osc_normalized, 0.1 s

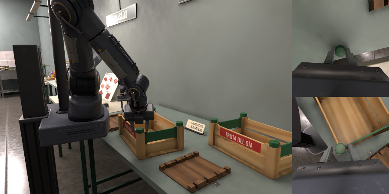R 254 -320 135, 17 47 -87, 94 -35 0, 46. L 402 441 17, 0 0 -100, -98 19 0, 31. Base. Camera -15 -1089 433, 36 91 -20, 93 -37 -3

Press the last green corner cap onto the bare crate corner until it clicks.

[0.000, 0.007, 0.061, 0.000, 0.000, 0.000, 0.17, -0.020, -0.063, 0.062, 0.000, 0.000, 0.000, 0.99, 0.000, 0.000, 0.000]
